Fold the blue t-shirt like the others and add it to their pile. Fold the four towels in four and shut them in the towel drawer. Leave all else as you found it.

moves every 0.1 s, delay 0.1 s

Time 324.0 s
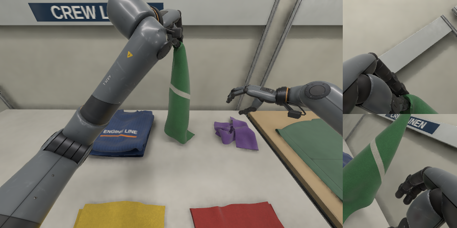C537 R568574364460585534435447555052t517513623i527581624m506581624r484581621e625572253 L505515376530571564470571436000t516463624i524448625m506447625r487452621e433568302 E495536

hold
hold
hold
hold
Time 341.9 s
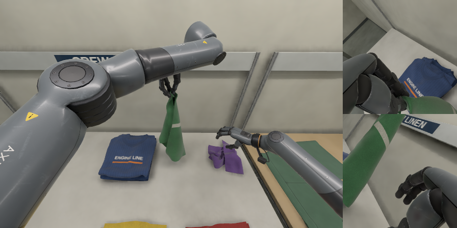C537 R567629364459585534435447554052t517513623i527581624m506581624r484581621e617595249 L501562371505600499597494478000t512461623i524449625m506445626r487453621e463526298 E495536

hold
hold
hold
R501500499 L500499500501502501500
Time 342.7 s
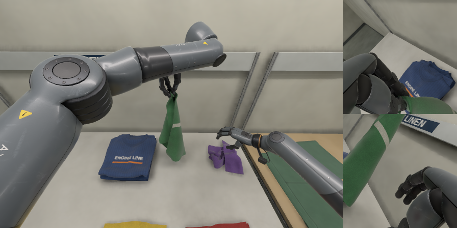C537 R568629363460585534436447556052t517513623i527581624m506581624r484581621e617594247 L501562371503600501595497470000t512461623i524449625m506445626r487453621e461522297 E495536

R503499496 L502499501503512503500
R504500496499501499500 L503500501503513503500
R504500497 L503499501503513503500
R503499497499501499500 L503499501503512503500
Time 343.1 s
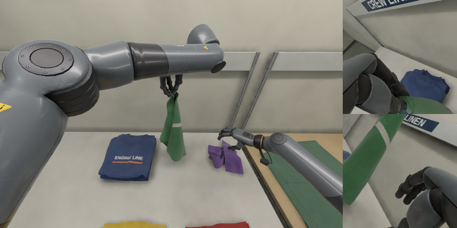C537 R570629361462586534436449557052t517513623i527581624m506581624r484581621e618593246 L502562372499600504588503453000t512461623i524449625m506445626r487453621e456518296 E495536

R503499496 L504500501503512503500
R503500496500501500500 L505499501503513503500t510459477e493493498
R504500496500502500500 L505499501502513503500
R504499496499502499500 L505499501503512503500
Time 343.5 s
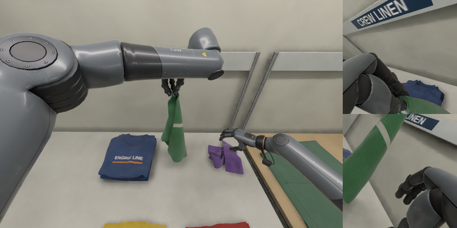C537 R571629360463586534436449558052t517513623i527581624m506581624r484581621e619592243 L504562373495599509577510437000t512461623i524449625m506445626r487453621e452516295 E495536

R504499496 L505500502503512503500
R503500497499501499500 L504499502503513503500
R503500497 L505499502503513503500
R503500496500501499500 L505499501503513503500
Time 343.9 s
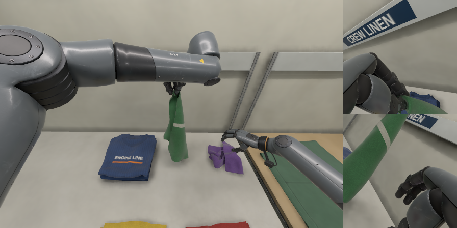C537 R573629358465587533437451560052t517513623i527581624m506581624r484581621e620590242 L506561374493599515563516424000t512461623i524449625m506445626r487453621e449515295 E495536

R504500496500501499500 L506500501503513503500
R504499497499501499500 L506500502503513503500
R503499497499501500500 L505499502503512503500
R503500497499501500500 L505499502502512503500
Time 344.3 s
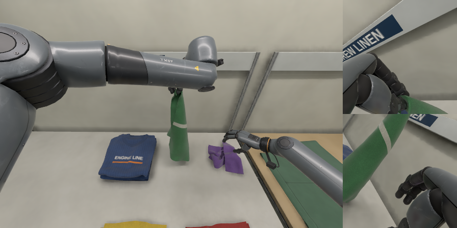C537 R575629357466588533437453562052t517513623i527581624m506581624r484581621e621589240 L509561375491597521546522414000t513461623i524449625m506445626r487453621e445515295 E495536

R503500496499501499500 L505500502503512503500
R504499496500502499500 L506500502504512502500
R504499497500502499500 L506500502505512500500
R504500497499502499500 L506499502505513500500
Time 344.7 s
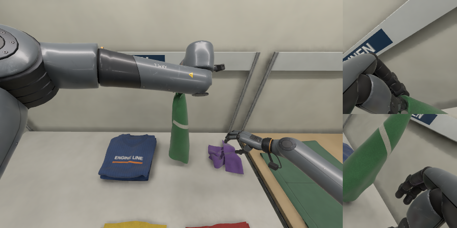C537 R577629355468589533438453564052t517513623i527581624m506581624r484581621e622587238 L512561376492596527529528409000t513461623i524449625m506445626r487453621e441515295 E495536

R503500497 L507499502505513500500
R503500497499502499500 L507499503506512499500
R504500497 L508500503506512499500
R504499497499502500500 L509500503505512500500
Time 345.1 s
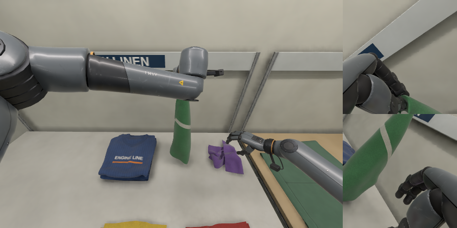C537 R578629354470590533440455566052t517513623i527581624m506581624r484581621e622586237 L515561378499593536512536407000t513460623i524449625m506445626r487453621e436516295 E495536

R504499497499502500500 L509499503506512500500
R504500497499502499500 L509499503506512499500
R503500497499502499500 L509500504505512499500
R503499497499502499500 L509500504505513500500e493504501
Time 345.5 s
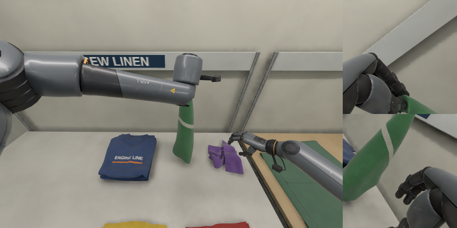C537 R580629353471590532441457568052t517513623i527581624m506581624r484581621e623584235 L520560380506590544495544410000t513460623i524449625m506445626r487453621e432519296 E495536

R504500497500502499500 L509499504506513500500e493503500
R504500497500502499500 L509499503506512499500
R503499497499502499500 L509500503506512499500
R503499498 L509500503506512500500
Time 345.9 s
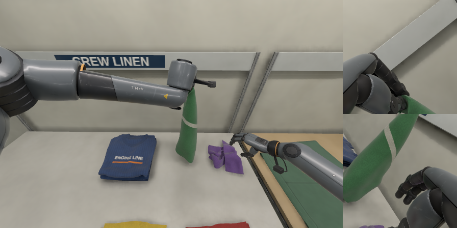C537 R582629352474591533443458571052t517513623i527581624m506581624r484581621e624581233 L524560382515586549479551417000t513460623i524449625m506445626r487453621e429521296 E495536

R504500498499502500500 L508500504505512500500
R504500498499502499500e503491498 L508500504504513499500
R503500497499502499500 L508500503504513498500
R503500497499502499500 L507500503504513498500
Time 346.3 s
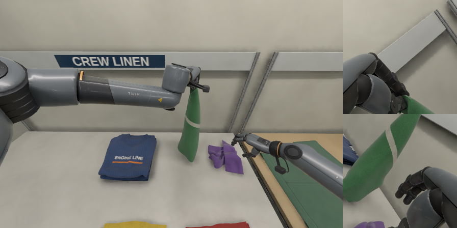C537 R584629351476592532444460573052t517513623i527581624m506581624r484581621e625579232 L528560383525582552464557426000t513460623i524449625m506445626r487453621e427526297 E495536

R504499498499502499500 L507501503502514498500
R504499498499502499500 L507500504502514498500
R503500498499503499500 L508499503502513498500
R503500498498503499500 L508500503502513498500
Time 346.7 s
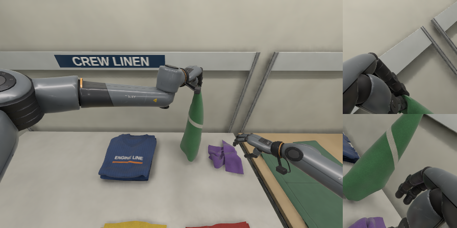C537 R585629350478592531446462575052t517513623i527581624m506581624r484581621e626576232 L532560385537579549452561437000t513460623i524449625m506445626r487453621e425532299 E495536

R503500497 L508500503502513498500
R504500498499502499500 L508501503502513497500
R504500498499503499500 L507501503502513497500
R503500498499502499500 L506500503502512498500
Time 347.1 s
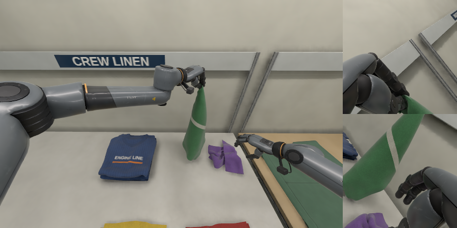C537 R587629349481593530449464578052t517513623i527581624m506581624r484581621e626573231 L536560386549576542443565450000t513460623i524449625m506445626r487453621e426538301 E495536

R502499498499502499500 L506499502502511499500
R502499499 L505499501501509499500
R502500499499501500500 L503500501501506499500
L502500500501503499500
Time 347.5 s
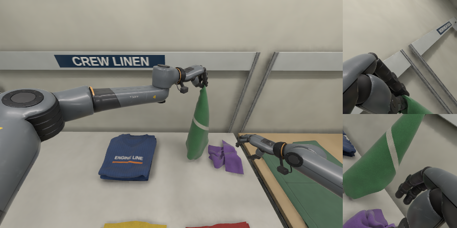C537 R588629348482594529450466580052t517513623i527581624m506581624r484581621e626572230 L539560387556575536437567460000t513460623i524449625m506445626r487453621e429541302 E495536

L500499500
hold
hold
E500501
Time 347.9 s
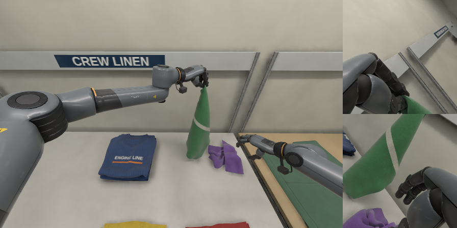C537 R588629348482594529451466580052t517513623i527581624m506581624r484581621e626572230 L539560387557574536437567462000t513460623i524449625m506445626r487453621e429541302 E495536

E500515
L500500500 E500538
E500559
E500562
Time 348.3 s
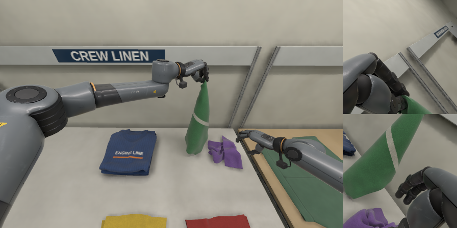C542 R588627349482594529451466580052t517513623i527581624m506581624r484581621e626570231 L539558388557574536437567461000t513460623i524449625m506445626r487453621e429539303 E495541

E500544
hold
hold
hold
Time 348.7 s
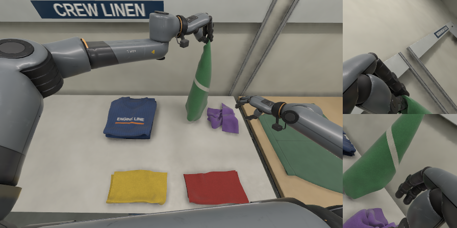C552 R588623351482594529451466580052t517513623i527581624m506581624r484581621e626566233 L539554390557574536437567461000t513460623i524449625m506445626r487453621e429535305 E495552

hold
hold
hold
hold
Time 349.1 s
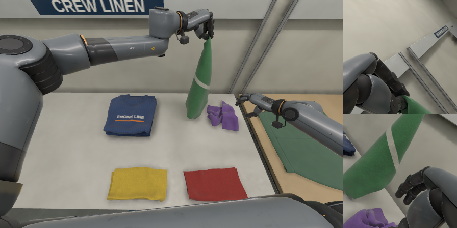C553 R588623351482594529451466580052t517513623i527581624m506581624r484581621e626566234 L539554390557574536437567461000t513460623i524449625m506445626r487453621e429535305 E495552

hold
hold
hold
hold
L497501496499500501500
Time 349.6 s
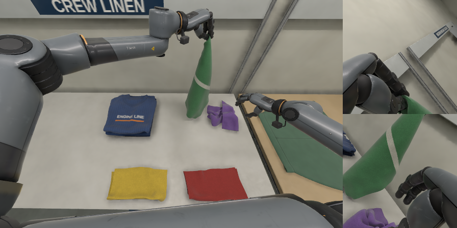C553 R588623351482594529451466580052t517513623i527581624m506581624r484581621e626566234 L539554390557574536437567461000t513460623i524449625m506445626r487453621e429535305 E495552

L493502493498499502500
L488503489498499502500
L486505486498499503500
L484507483497498504500
